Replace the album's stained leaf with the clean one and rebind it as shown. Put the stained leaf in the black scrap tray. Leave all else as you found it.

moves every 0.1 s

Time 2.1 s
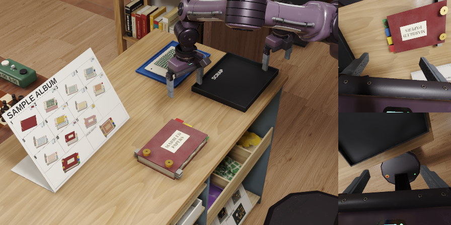C541 R600765628500600500579500561110e683744613 L512749568500600500421500439110e547644512

R501499500 L502499499
R501497500 L502496499
R502490500e498491500 L501489500e499491502
R502482500e499482500 L501481500e499482503
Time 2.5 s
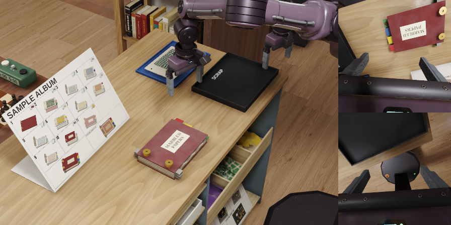C541 R599762628500600500579500561110e682743613 L512746569500600500421500439110e547642512

R502476499e498478501 L502476499e499478502
R502475499e497478501 L503474499e500478501
R501476500e497478501 L502475499e500478501
R501478500e498478500 L502478499e499479502
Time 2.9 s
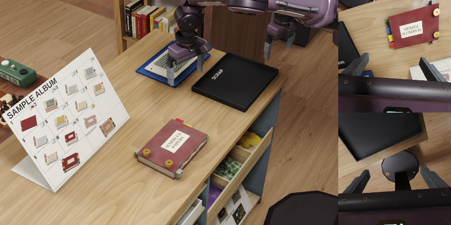C541 R600752628500600500579500561110e682733613 L512735568500600500421500439110e547632512

R501481500e499479500 L501481500e498480503
R502487500e501481500 L501486500e497483504
L502494499e498491503
hold
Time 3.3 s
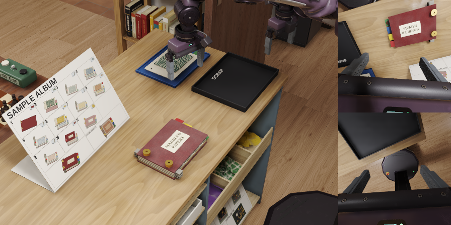C541 R600747628500600500579500561110e683726613 L512731568500600500421500439110e547626512

hold
hold
hold
hold
B500504502
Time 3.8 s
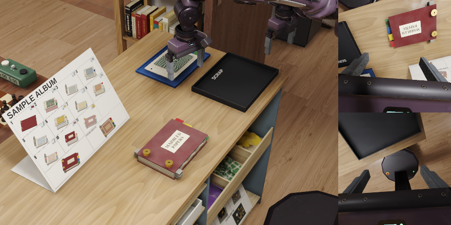C541 R600747628500600500579500561110e683726613 L512731568500600500421500439110e547626512

B500511506
B501519509
R498499497 B501525512
B501531515
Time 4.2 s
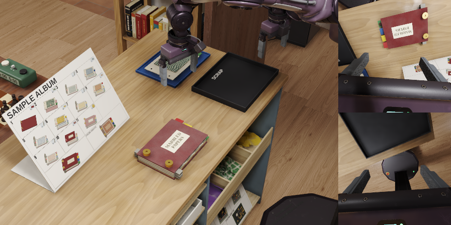C541 R590747621500600500577500563110e675726609 L505731559500600500422500437110e542626505

B501536518
B501541521
B501545523
B501548524
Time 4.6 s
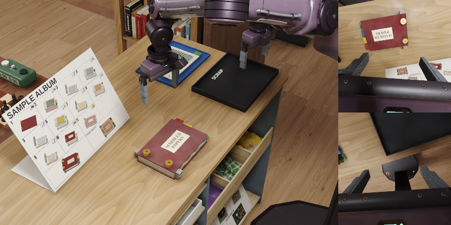C541 R571747605500600500573500568110e658726599 L490731537500600500427500432110e532626487

B501551525
B501553527
B501554527
B501554527
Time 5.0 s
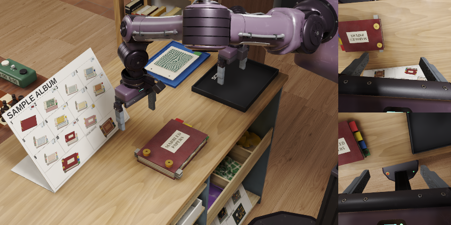C541 R549747583500600500567500574110e637726584 L474731508500600500433500426110e520626462

B501553527
B501552526
B501549524
B501546523
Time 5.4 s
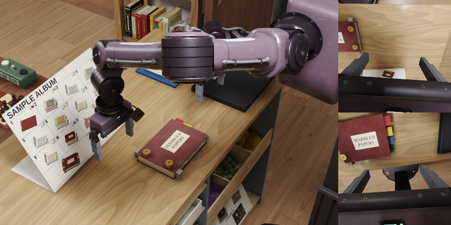C541 R532747563500600500562500578110e617726568 L462731483500600500438500422110e510626437

B501541521
B501536518
B501531516
B500526513
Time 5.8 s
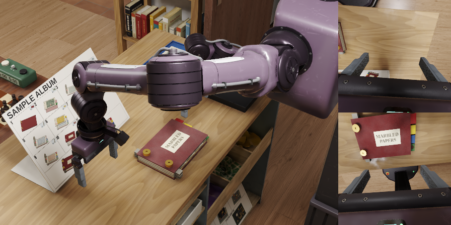C541 R519747545500600500557500582110e604726555 L454731462500600500443500418110e504626418

B500519510
B500512506
B501505503
hold
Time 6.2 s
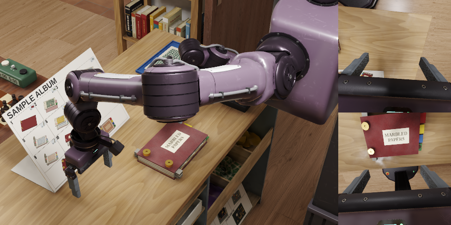C541 R515747538500600500556500583110e599726550 L451731453500600500444500417110e502626412

hold
hold
hold
hold
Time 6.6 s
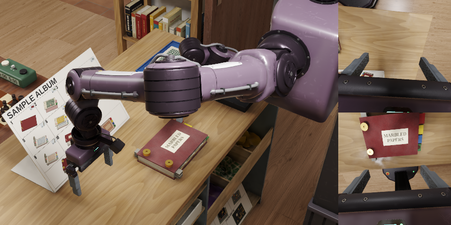C541 R515747539500600500556500583110e599726551 L452731454500600500444500417110e502626412

hold
L501499501
L500500502501501501500
L499502502501503502500e500507496
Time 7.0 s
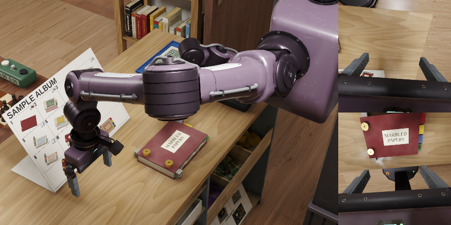C541 R515747539500600500556500583110e599726551 L451732454499600501443500418110e502626412

L497504501502504504500
L494505501503504504500e501514492
L493506502503505505500e501517491
L492509503503506506500e502520490
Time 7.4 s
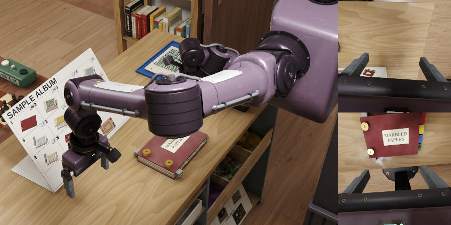C541 R515747539500600500556500583110e599726551 L447735455493600505437500422110e503632408

L491510504503507507500e503524489
L490510504503508508500e504526489
R502499501 L489511504503508509500e506528488
L489513504503508509500e506532490
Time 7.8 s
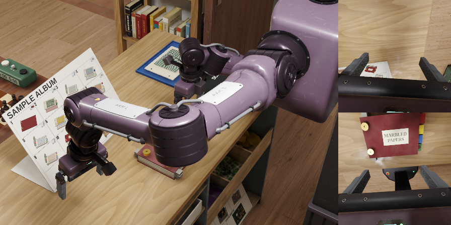C541 R515747539500600500556500583110e599726551 L442740457483598511430496429110e505644403

L489514505502508510500e507536493
L490515506501508510500e507539493
L490515507500508510500e509543496
L492518506499507509500e511546498
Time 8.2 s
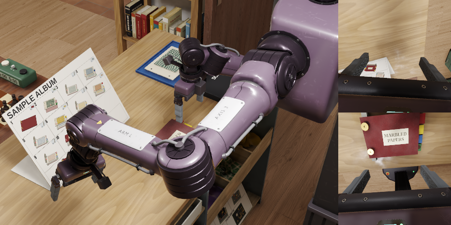C541 R515747539500600500556500583110e599726551 L436748460470594515422485439110e509660400

L493518510498507510500e511546502
L496520510497507509500e512548506
L498520512496507508500e513549511
L500521515495507506500e513549516
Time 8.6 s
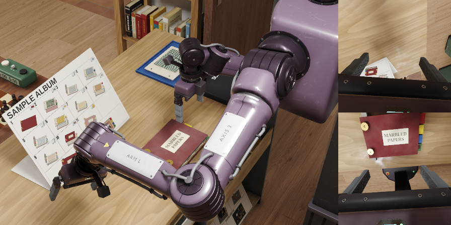C541 R515747539500600500556500583110e599726551 L434757464461591514418472449110e514681402

L503522517494508505500e513548520
L506523519493508503500e513546524
L510522522492508502500e514543529
L513521525492509500500e514541532
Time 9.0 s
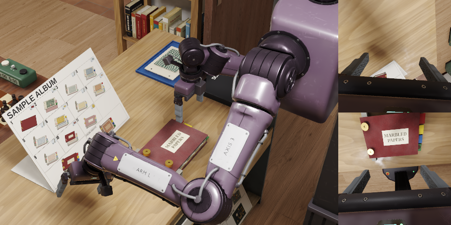C541 R515747539500600500556500583110e599726551 L436768473459591509414465463110e520701412

L517521528492510498500e514538535
L520519531492510497500e514534538
L522517533492511496500e514530540
L524514536493512495500e514526542
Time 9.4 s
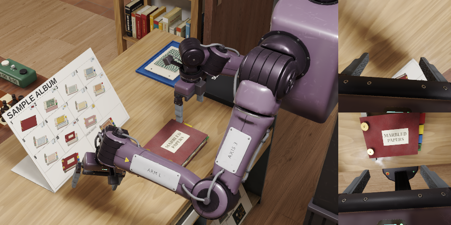C541 R515747539500600500556500583110e599726551 L443775485465593505408466480110e527716428

L527511537493513494500e513522543
L529508538493514493500e512517542
L529505539494514492500e512513542
L529502538495514492500e512510541
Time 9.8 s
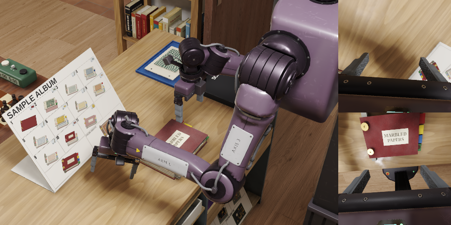C541 R515747539500600500556500583110e599726551 L456780504478597502403478505110e533724447

L529500537496515493500e511508538
L529498535497515493500e510505536
L527495533497514493500e509502534
L526493530498513493500e509500531
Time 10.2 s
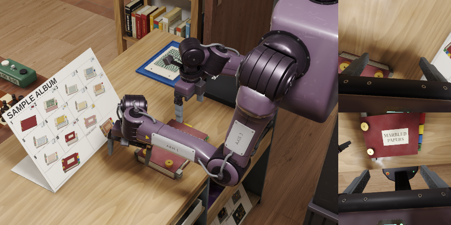C541 R515747539500600500556500583110e599726551 L468779520489599501405489528110e538727463

L524492527498512494500e508499528
L522492524498511495500e506498524
L519493521499510495500
L516493517500508496500
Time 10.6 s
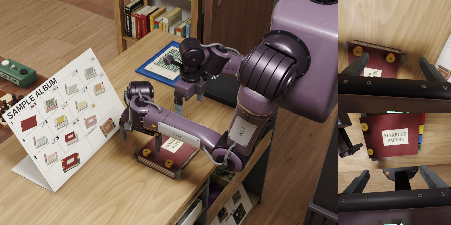C541 R515747539500600500556500583110e599726551 L477776530497600500410497543110e542726474

L512494513500506497500
L509495509500505498500
L506497505500503499500
L503498502
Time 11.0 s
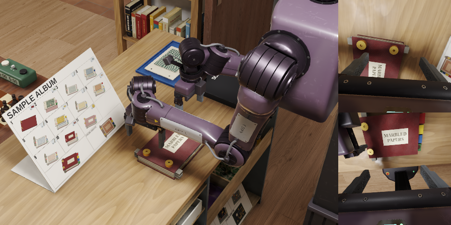C541 R515747539500600500556500583110e599726551 L480774533500600500413500549110e544725478

hold
L501499500500500500500
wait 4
L503499500
hold
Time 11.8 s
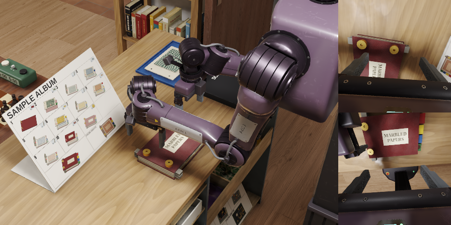C541 R515747539500600500556500583110e599726551 L480774533500600500413500549110e544725478

hold
R502507504 L501499500500506500500
R503515510 L501499499500512500500
R505524516 L501500500500518500500
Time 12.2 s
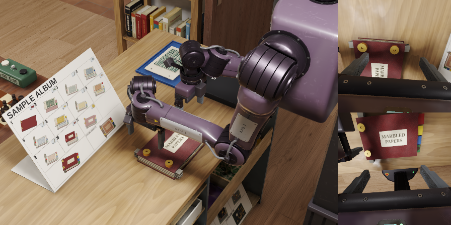C541 R515751541500600500556500583110e600727551 L480774533500600500417500556110e544725479

R506530520 L501500501500524500500
R507536523 L501501500500529500500
R506540526 L502501499500534500500
R507542526 L502501500500537500500e495499501
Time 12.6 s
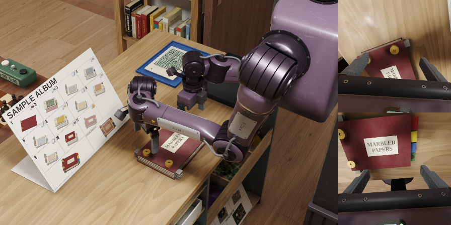C541 R518769553500600500556500583110e607728553 L480775533500600500456500590110e543724481

R507540526 L501501500500538500500
R506534523500496500500 L501502499500538500500e496500498
R505527521500491500500 L501501499500538501500
R505516518500477501500 L501501499500539501500e496501498
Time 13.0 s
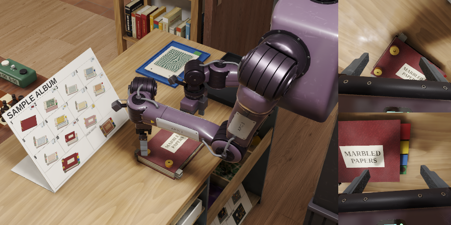C541 R520783563501600499546500589110e610728553 L480776533500600500513500599110e542724481

R505506516500463501500 L501501500500538500500e497500498
R505500516500455501500 L501501500500536500500
R505499516501451500500 L501501500500534500500e496499499
R504499516501450500500 L501501500500529500500
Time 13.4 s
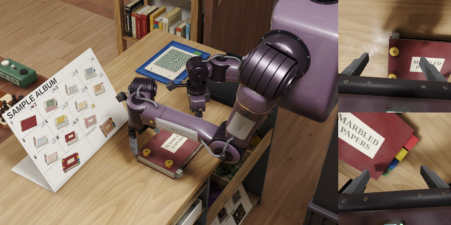C541 R521784570500600500478500597110e610728553 L480777534500600500562500579110e541724480

R504499517500450500500 L501501499500523500500e498500498
R504499515500455500500 L501500499500517500500
R503499512500462500500 L501499499500511500500
R503499509500472500500 L501499499500506500500e499500498
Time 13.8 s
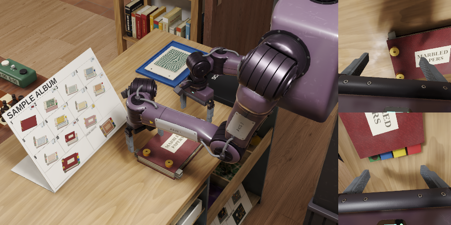C541 R522784576500600500427500569110e607728554 L480777534500600500577500563110e541724480

R502500506500482500500
R502500502500491500500
R501499500
hold
hold
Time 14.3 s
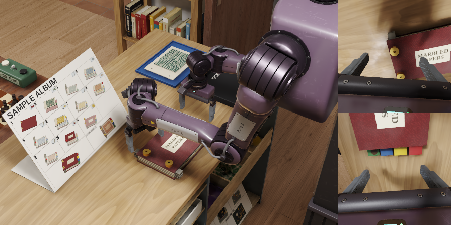C541 R523784577500600500417500555110e606728554 L480777533500600500579500562110e541725479

hold
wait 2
R502498499
hold
hold
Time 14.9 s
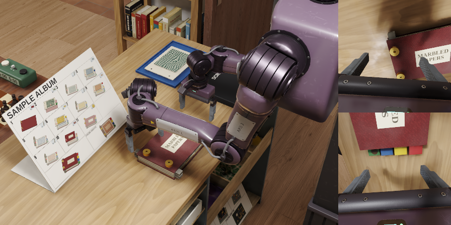C541 R523783577500600500417500555110e606728554 L480777533500600500579500562110e541725479

hold
R496502493500500500460 L501504500500500500460
R491504485500500500460 L501509500500500500460
R486505478500500500460 L500514499501500500460
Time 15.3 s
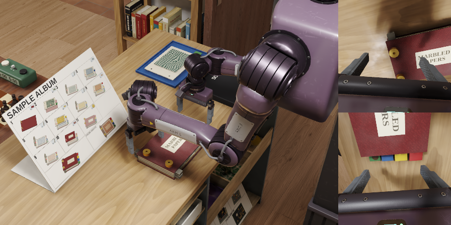C541 R520785573500600500417500555110e605727555 L480780534500600500579500562110e540725478

R483506473 L500518499
R484507475500501500460 L501518499
R489509482500501500460 L501516499500500500460
R495510490500500501460 L502513499500500500460
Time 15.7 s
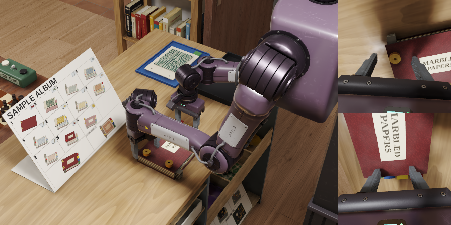C541 R514789564501600500417500556054e601727557 L480788533500600500579500562067e534725472

R500511497500500501469 L502508500500500500462
R501506500 L501503500
R501502500 L501500500
hold
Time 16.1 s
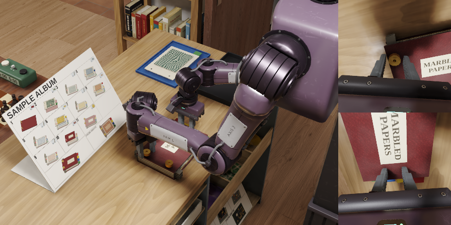C541 R514790563500600500417500556031e601726559 L480789533500600500579500562036e533725470

hold
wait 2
L500499500500500501464
hold
hold
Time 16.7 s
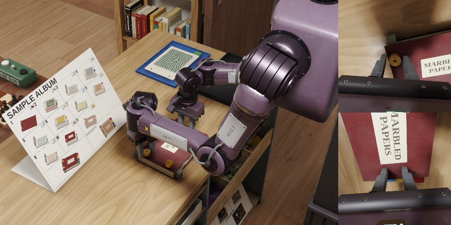C541 R514790563500600500417500556031e601726559 L480789533500600500579501562035e532725470

hold
hold
hold
L501499500500487500500
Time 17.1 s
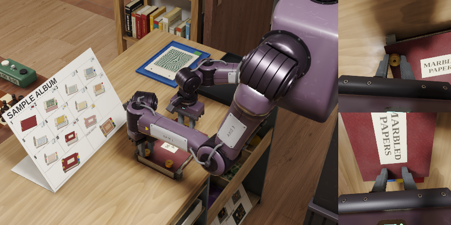C541 R514790563500600500417500556031e601726559 L480789533500600500579500562023e532725470

L501499500500465500500
L501499500500450500500
L501499500500446500500
L501499500501445500500
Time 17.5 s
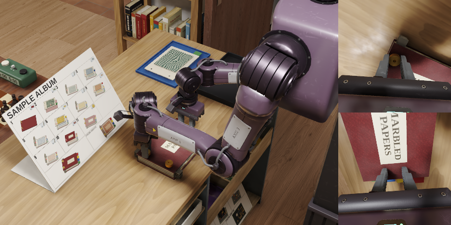C541 R514790563500600500417500556030e601726559 L480789533500600500514500599023e537726469

L501499500501445500500
L501499500500445500500
L501499500500446500500
L501499500500446500500
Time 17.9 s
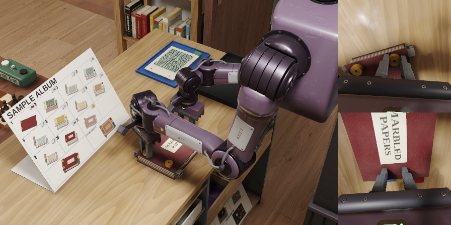C541 R514790563500600500417500556030e601726559 L480789533500600500436500577023e542727469

L501499500500446500500
L501499500500445500500
L501499500500446500500
L501499500500446500500
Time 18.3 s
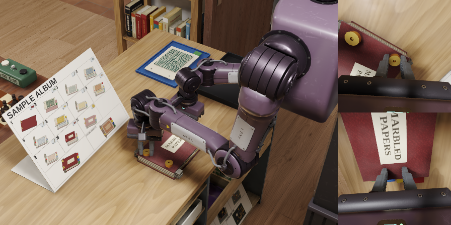C541 R514790563500600500417500556030e601726559 L480789533500600500400500504023e544727469

L501499500500446500500
L501499500500445500500
L501499500500445500500
L501499500500446500500
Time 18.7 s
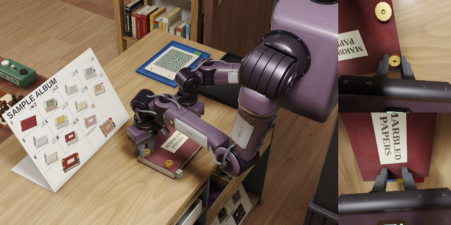C541 R514790563500600500417500556030e601726559 L480789533500600500430500428023e544727471

L501499500500446500500e497497514
L501499500500446500500
L501499500500446500500
L501499500500446500500
